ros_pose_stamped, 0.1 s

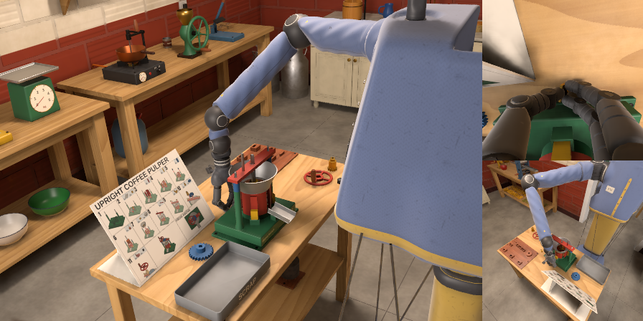R 721 -209 17, -6 5 -100, -23 -97 -4, 0, tips 0 -8 174, 15 13 177, -15 9 177. Base. Camera -177 1094 1057, 47 -75 -47, -86 -50 -6
pose: {position: {x: 0.7212, y: -0.2094, z: 0.0170}, orientation: {x: -0.993, y: 0.113, z: 0.035, w: 0.024}}
gripper: {position: 0.0000}
thumb: {thumb_x: 0.0000, thumb_y: -0.0077, thumb_z: 0.1739}
index: {index_x: 0.0152, index_y: 0.0128, index_z: 0.1769}
middle: {middle_x: -0.0152, middle_y: 0.0093, middle_z: 0.1767}
base: {forward: 0.0000, left: 0.0000, turn_left: 0.000}

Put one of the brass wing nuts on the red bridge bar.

pose: {position: {x: 0.7210, y: -0.2096, z: 0.0109}, orientation: {x: -0.993, y: 0.114, z: 0.035, w: 0.023}}
thumb: {thumb_x: 0.0000, thumb_y: -0.0070, thumb_z: 0.1751}
index: {index_x: 0.0152, index_y: 0.0103, index_z: 0.1762}
middle: {middle_x: -0.0152, middle_y: 0.0081, middle_z: 0.1769}
